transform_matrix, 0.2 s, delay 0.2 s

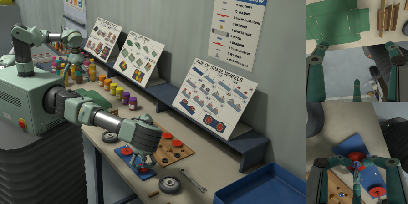R 261 -433 21, 0 0 -100, -14 99 0, 27, tips 0 -22 132, 18 10 132, -19 10 133. L 478 191 250, 0 0 -100, 0 -100 0, 142, tips 0 82 147, 71 -41 147, -71 -41 147. Base. Camera -640 -1026 923, 76 46 -46, 54 -84 4
right matrix: -0.990 -0.142 -0.001 0.261 -0.142 0.990 0.002 -0.433 0.001 0.002 -1.000 0.021; gripper: 0.027; thumb: 0.000 -0.022 0.132; index: 0.018 0.010 0.132; middle: -0.019 0.010 0.133
left matrix: 1.000 0.000 -0.002 0.478 0.000 -1.000 0.002 0.191 -0.002 -0.002 -1.000 0.250; gripper: 0.142; thumb: 0.000 0.082 0.147; index: 0.071 -0.041 0.147; middle: -0.071 -0.041 0.147
base: 0.000 0.000 0.000

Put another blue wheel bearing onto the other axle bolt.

right matrix: -0.990 -0.141 0.000 0.260 -0.141 0.990 0.001 -0.434 0.000 0.002 -1.000 0.053; index: 0.019 0.010 0.132; middle: -0.018 0.010 0.133
left matrix: 1.000 0.000 -0.002 0.478 0.000 -1.000 0.002 0.192 -0.002 -0.002 -1.000 0.250
